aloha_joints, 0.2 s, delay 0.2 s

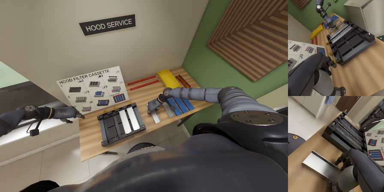R joints 38 51 -80 91 96 -42 -75, 381 -184 19, 0 0 -100, -8 100 0, 33, tips 15 13 124, 15 80 126, 6 44 74, -10 41 66, -21 39 59. L joints 69 69 -102 90 126 -48 -89, 439 329 137, 0 0 -100, -7 100 0, 40, tips 15 -9 124, 15 -84 126, 6 -44 74, -10 -40 66, -21 -39 60. Torso joints 930. Base. Head -18 58. Camera 116 -21 747, 50 -16 -85, -31 -95 0
[1.200, 1.198, -1.776, 1.568, 2.200, -0.845, -1.553, 0.41, 0.015, -0.009, 0.124, 0.015, -0.084, 0.126, 0.006, -0.044, 0.074, -0.010, -0.040, 0.066, -0.021, -0.039, 0.060, 0.656, 0.884, -1.388, 1.583, 1.680, -0.741, -1.308, 0.35, 0.015, 0.013, 0.124, 0.015, 0.080, 0.126, 0.006, 0.044, 0.074, -0.010, 0.041, 0.066, -0.021, 0.039, 0.059, 0.930, 0.000, 0.000, 0.000, -0.315, 1.013]

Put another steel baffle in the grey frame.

[1.200, 1.198, -1.775, 1.567, 2.201, -0.846, -1.554, 0.41, 0.015, -0.009, 0.124, 0.015, -0.084, 0.126, 0.006, -0.044, 0.073, -0.010, -0.040, 0.066, -0.021, -0.039, 0.060, 0.651, 0.883, -1.388, 1.581, 1.670, -0.728, -1.301, 0.24, 0.015, 0.018, 0.125, 0.015, 0.070, 0.126, 0.006, 0.044, 0.074, -0.010, 0.041, 0.065, -0.021, 0.039, 0.059, 0.930, 0.000, 0.000, 0.000, -0.318, 1.011]
